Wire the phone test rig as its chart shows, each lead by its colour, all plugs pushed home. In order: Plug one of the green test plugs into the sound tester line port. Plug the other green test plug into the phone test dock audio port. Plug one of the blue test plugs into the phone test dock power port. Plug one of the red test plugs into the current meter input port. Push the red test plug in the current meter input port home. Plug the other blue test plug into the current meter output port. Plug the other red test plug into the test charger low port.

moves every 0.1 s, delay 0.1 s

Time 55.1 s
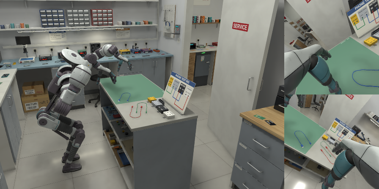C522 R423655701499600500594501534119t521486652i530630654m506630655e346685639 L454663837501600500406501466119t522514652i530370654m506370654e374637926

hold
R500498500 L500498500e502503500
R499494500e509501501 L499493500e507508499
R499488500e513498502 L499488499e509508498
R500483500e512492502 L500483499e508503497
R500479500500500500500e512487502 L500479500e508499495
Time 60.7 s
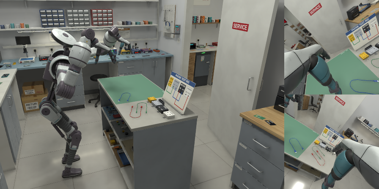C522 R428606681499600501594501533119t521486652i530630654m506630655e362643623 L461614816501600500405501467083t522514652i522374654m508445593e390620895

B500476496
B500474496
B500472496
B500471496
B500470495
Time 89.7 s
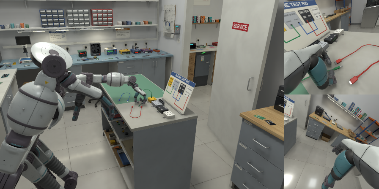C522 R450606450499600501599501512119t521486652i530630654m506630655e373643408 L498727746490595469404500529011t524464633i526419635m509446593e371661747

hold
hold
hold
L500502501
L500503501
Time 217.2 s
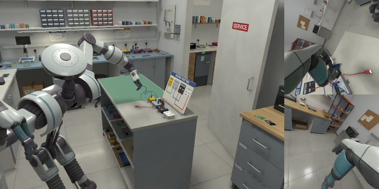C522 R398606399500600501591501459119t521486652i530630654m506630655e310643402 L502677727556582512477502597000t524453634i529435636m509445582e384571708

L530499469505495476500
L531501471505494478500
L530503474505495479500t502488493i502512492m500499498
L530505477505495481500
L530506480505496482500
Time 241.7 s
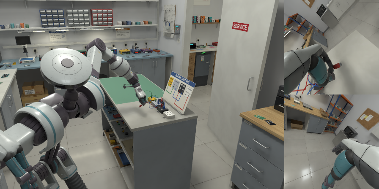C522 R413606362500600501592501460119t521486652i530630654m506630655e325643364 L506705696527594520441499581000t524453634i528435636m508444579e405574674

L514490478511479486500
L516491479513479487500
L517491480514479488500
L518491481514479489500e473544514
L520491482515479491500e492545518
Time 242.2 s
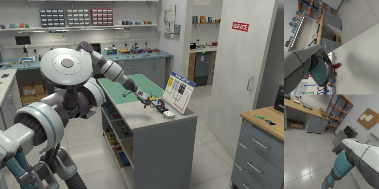C522 R413606362500600501592501460119t521486652i530630654m506630655e325643364 L515699686532577555413501549000t524453634i528435636m508444579e385588677

L523491482516478492500e514543521
L525491483516478493500
L527491485517478494500
L529492487518478496500
L531492488518478497500
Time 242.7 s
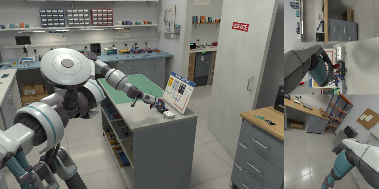C522 R413606362500600501592501460119t521486652i530630654m506630655e325643364 L527694680512555582401504512000t524453634i528435636m508444579e406606687

L533493491518478499500
L536493492518478500500
L540494495518478502500
L544495498517478503500
L549496502516479504500
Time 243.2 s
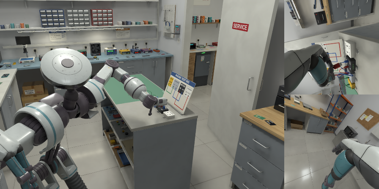C522 R413606362500600501592501460119t521486652i530630654m506630655e325643364 L544689678477529593403505475000t524453634i528435636m508444579e450626686

L552497506514482504500
L544498508509489503500
L531499508504496501500
L516498506
hold
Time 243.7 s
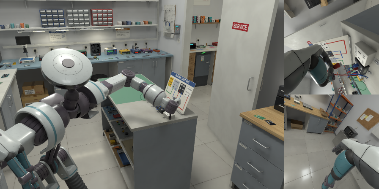C522 R414606362500600501592501460119t521486652i530630654m506630655e325643364 L563688681459517590410505458000t524453634i528435636m508444579e471638678

Lt501489494i502511493
Lt501492496i502508495m500500499
Lt501494497i500506496
Li497506496
hold
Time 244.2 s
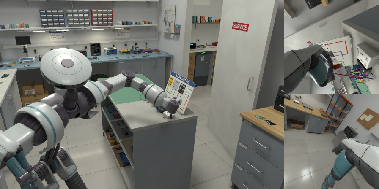C522 R413606362500600501592501460119t521486652i530630654m506630655e325643364 L563688681460516590409505459000t523453634i529436635m508444578e471638678

L500500500m500500501
hold
hold
hold
hold
L502504501501499502500t503491495i502508495
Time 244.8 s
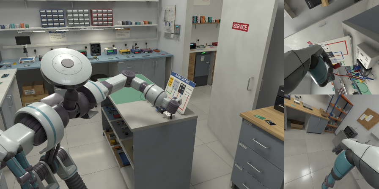C522 R413606362500600501592501460119t521486652i530630654m506630655e325643364 L563688681460516590409506459000t523453634i528436635m508444579e471638678

L503510502502497504500t503489494i502510494
L505519503503497505500
L505525503503497505500
L503523502502498504500
L501516501501499502500
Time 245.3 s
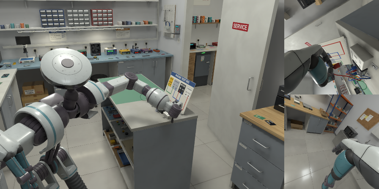C522 R414606362500600501592501460119t521486652i530630654m506630655e325643364 L565697683454509589411500454000t523453634i528436635m508444579e477643674

L500507500t503488494i502511493
Lt503489494i502510494
L499500500
hold
hold
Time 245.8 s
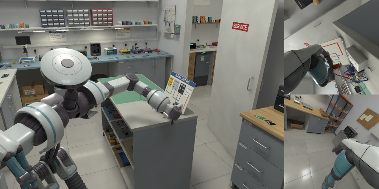C522 R413606362500600501592501460119t521486652i530630654m506630655e325643364 L565699683454509589411500454000t524453634i531437635m508444579e477644674

hold
L500509502500499498500
L500518504500498496500
L500522505500498495500
L500518504500499495500
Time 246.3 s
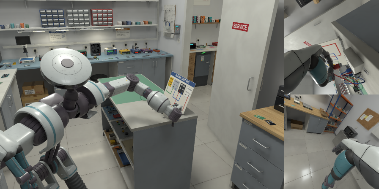C522 R413606362500600501592501460119t521486652i530630654m506630655e325643364 L565706684453511587413505452000t524453634i531437635m508444579e479646673

L500511503
hold
hold
hold
hold
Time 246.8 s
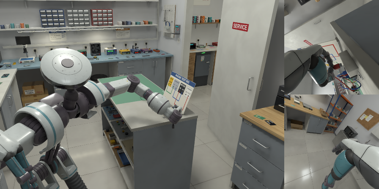C522 R413606362500600501592501460119t521486652i530630654m506630655e325643364 L565708685453512587413506452000t524453634i531437635m508444579e479647672

hold
L500502501
L499503501
L499503501e504497498
L500503500e503499498
L501502500t502488494i500511493e503501498
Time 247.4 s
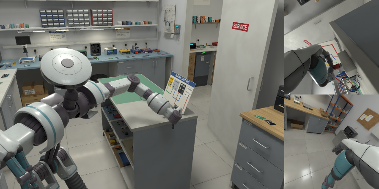C522 R413606362500600501592501460119t521486652i530630654m506630655e325643365 L565709685453512587413506452000t524453634i530437635m508444579e480646672

L499505500t502489494i500510494
hold
hold
Lt504487493i503512492
L501501500t504484492i503514491
L501501499500499500500t505481490i504517489
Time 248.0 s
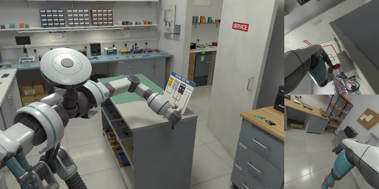C522 R413606362500600501592501460119t521486652i530630654m506630655e325643365 L564710685453512587413506452000t522453634i528436635m508444579e480647672

L500501496500498500500t505479488i504518487
L500501493500496500500t505477486i505521485
L500503492500496500500e509501494
L500504492500496500500i505521484e513496492
L500503493500497500500e512492493
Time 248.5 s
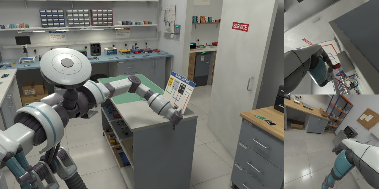C522 R413606362500600501592501460119t521486652i530630654m506630655e325643365 L564710683448512585415507447000t522452634i528436636m508444579e483647670

L501502495e508495495
hold
L501502499500499501500
hold
L501502499
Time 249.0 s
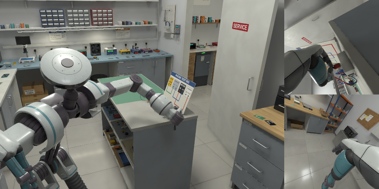C522 R413606362500600501592501460119t521486652i530630654m506630655e325643365 L564710682446511583417506445000t522452634i528436636m508444579e485645668

hold
L501503499499500500500
L502505498
L502507498498500500500
L502508498
L501509499498500500500
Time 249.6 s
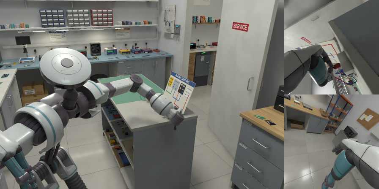C522 R413606362500600501592500460119t521486652i530630654m506630655e325643365 L564710681446513583417506445000t522452634i528436636m508444579e486645668

L501509499
L501507500
L501507500
hold
hold
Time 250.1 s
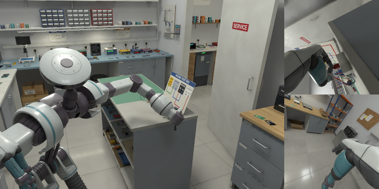C522 R413606362500600501592501460119t521486652i530630654m506630655e325643365 L564711681446514583417506445000t521452634i528436636m508444579e486645668

L501503500t506479487i505520485
L501499500t503492498i501507497m500501503
L501498500t501513508i497481508m500504507
Lt500525509i494466510m500500509
L501497497t499532508i495466508m500500506
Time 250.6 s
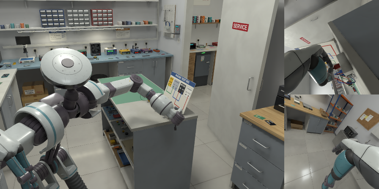C522 R413605362500600501592501460119t521486652i530630654m506630655e325643365 L564711681446514583417505445020t522469643i523411645m508446587e485645668

L503495493t498522504m500499507
L505495491t499509502e506494496
L505496491i500499501e508489495
L505496491499500500500e511486493
L504496492t502499499i500501500m500500501e510485493
